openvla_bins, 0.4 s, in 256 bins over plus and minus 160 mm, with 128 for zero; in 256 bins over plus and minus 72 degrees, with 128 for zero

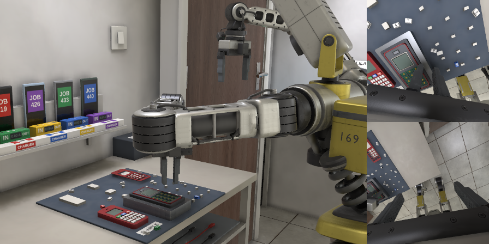R 166 -147 1374, -2 98 21, 73 -13 67, 110. L -37 159 1152, -3 98 21, 96 -4 29, 21. Base. Camera 466, 2 -98 -20

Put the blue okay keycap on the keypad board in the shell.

128 128 128 128 128 128 255 162 133 142 127 180 138 50 128 128 128
